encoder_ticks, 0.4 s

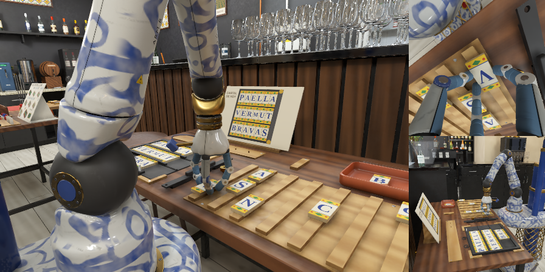R joints 62 18 81 136 -26 44 9, 348 56 13, 0 0 -100, 89 46 0, 32, tips 0 -16 146, 35 20 146, -14 8 146. Torso joints 389. Base. Camera -63 -344 291, 68 69 -25, 70 -71 -4
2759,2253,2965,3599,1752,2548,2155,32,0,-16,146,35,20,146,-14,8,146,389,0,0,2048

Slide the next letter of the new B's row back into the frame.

2816,2228,3044,3578,1802,2585,2133,17,0,-14,145,22,13,143,-9,10,145,389,0,0,2048
